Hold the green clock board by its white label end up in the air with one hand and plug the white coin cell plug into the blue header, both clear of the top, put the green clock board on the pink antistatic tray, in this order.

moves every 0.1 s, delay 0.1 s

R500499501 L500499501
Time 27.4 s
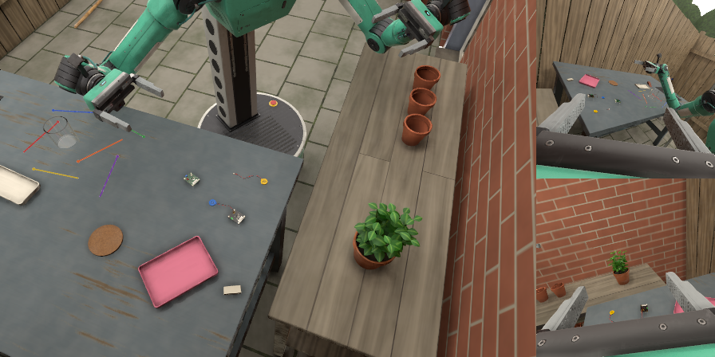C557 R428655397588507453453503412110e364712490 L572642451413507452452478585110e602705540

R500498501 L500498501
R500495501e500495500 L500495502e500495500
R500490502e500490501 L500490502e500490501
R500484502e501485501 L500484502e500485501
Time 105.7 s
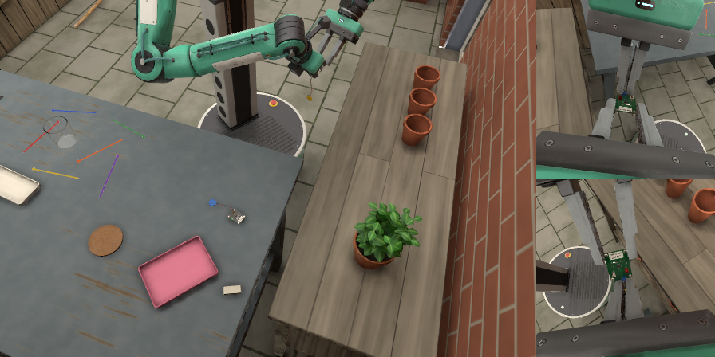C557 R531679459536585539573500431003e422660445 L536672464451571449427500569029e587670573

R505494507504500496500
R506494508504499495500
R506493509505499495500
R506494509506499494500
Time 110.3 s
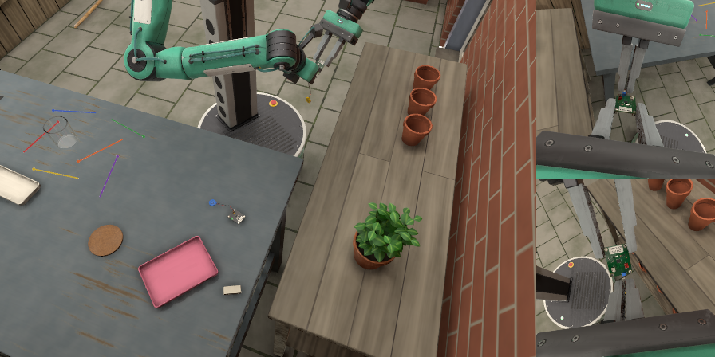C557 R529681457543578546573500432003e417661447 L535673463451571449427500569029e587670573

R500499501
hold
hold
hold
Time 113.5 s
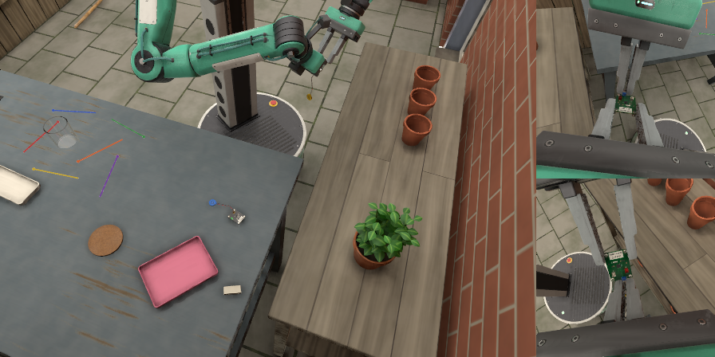C557 R532678459539582541572500431003e422660445 L536672464452571449427500569029e588670574

hold
hold
hold
R506494510504499496500
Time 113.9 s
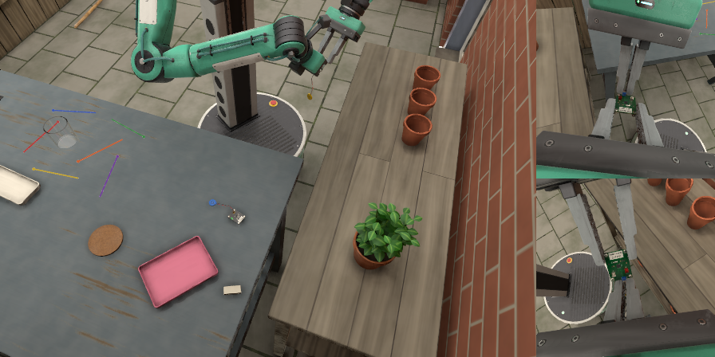C557 R532678459539582542572500431003e422660445 L536672464452571449427500569029e588670574

R507493510
R507493511504499495500
R507493511504499495500
R507493511505499494500
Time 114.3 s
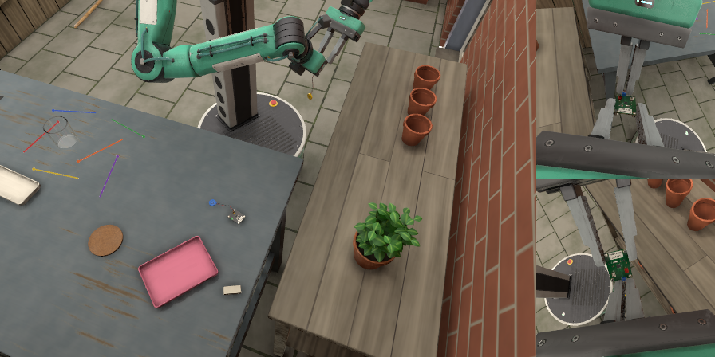C557 R532677460540581543573500431003e422661446 L537672464452571449427500569030e588670574

R507493511505499495500
hold
R507493510501500498500
hold
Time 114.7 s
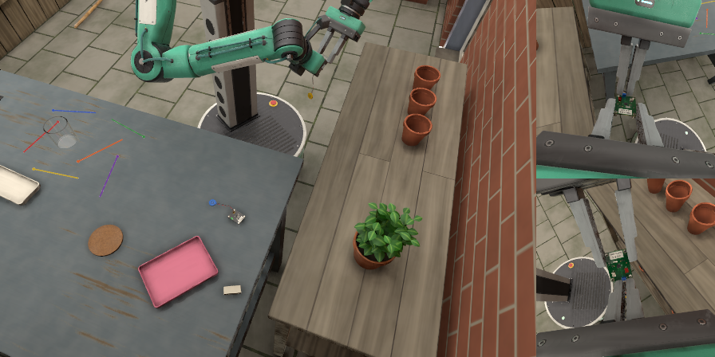C557 R533677460542579545573501431003e422661447 L537672464452571449427500569029e588670574

hold
R506494510503499497500
hold
hold
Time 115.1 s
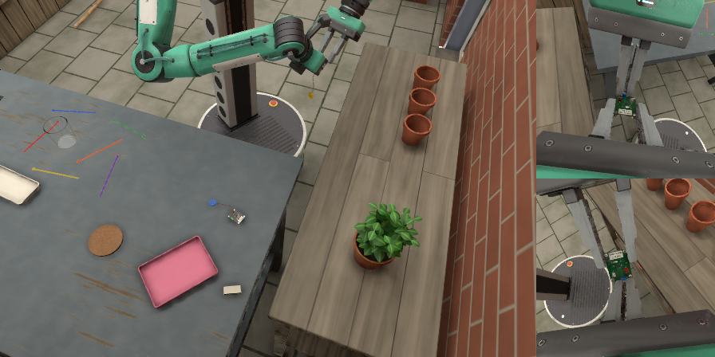C557 R533677460541581543572500431003e422661446 L537671464452571449427500569029e588670574

R505495509
R503496507
R501498505
R500500503
R499501502
